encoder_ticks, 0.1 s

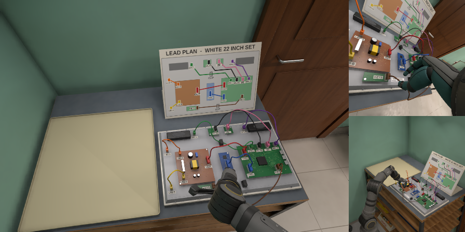R joints 0 14 36 94 -47 69 88, 488 155 952, 0 0 -100, 80 -60 0, 9, tips 13 24 104, 13 55 105, 5 37 63. Torso joints 425. Base. Camera 305 331 1601, 58 -7 -81, -12 -99 0
2046,2212,2462,3121,1510,2828,3044,9,13,24,104,13,55,105,5,37,63,425,0,0,2048

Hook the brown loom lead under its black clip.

2045,2213,2461,3126,1509,2822,3050,9,13,24,104,13,55,105,5,37,63,425,0,0,2048
